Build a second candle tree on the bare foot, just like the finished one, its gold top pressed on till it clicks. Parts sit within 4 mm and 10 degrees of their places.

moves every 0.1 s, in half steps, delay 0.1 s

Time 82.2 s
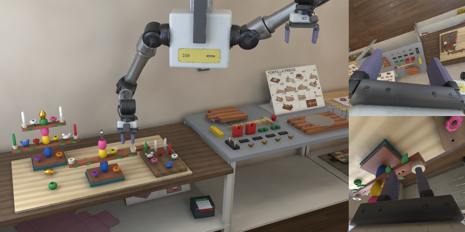C523 R445721680500598479600500500037e432679771 L626586635500600500401500511094e665546707

R530500527506436502500
R530500527506436502500
R528500526506436502500
R527504524506436502500
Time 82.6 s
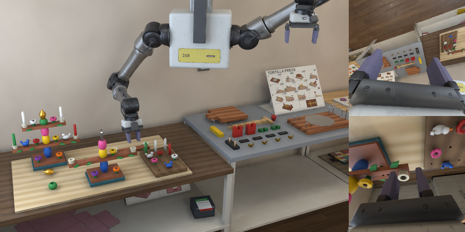C523 R451721686507599486588500547037e421672770 L626586635500600500401500511094e665546707

R528510526505436504500
R528518526506436505500
R527528527505436507500e485492480
R525536526503436505500e494498482
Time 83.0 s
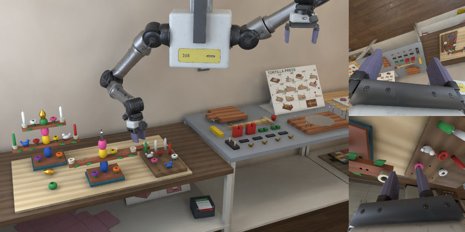C523 R457724692509599494557500582037e413668765 L626587635500600500401500511094e665546707

R527542527503436505500
R527544524501436506500
R527546524499436507500
R527544524499436507500
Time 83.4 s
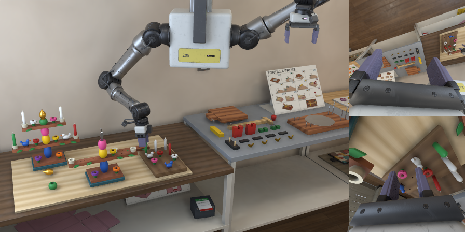C523 R463732697506600499513500599037e412668761 L626586635500600500401500511094e665546707

R525540520499440507500
R519534518499450504500
R514526514499464504500
R508514509499480502500
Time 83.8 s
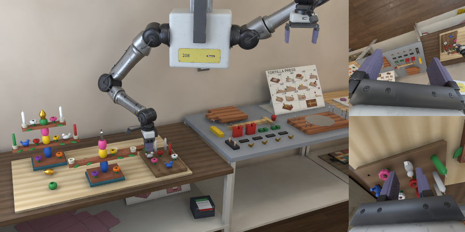C523 R468741702501600500470500595037e413669757 L626586635500600500401500511094e665546707

R504504501
hold
hold
R500512500
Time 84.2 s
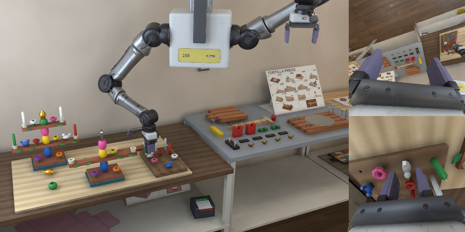C523 R469743703500600500461501592037e413670757 L626586635500600500401500511094e665546707

R500524500502498501500
R500532500
R500534497
R498534499
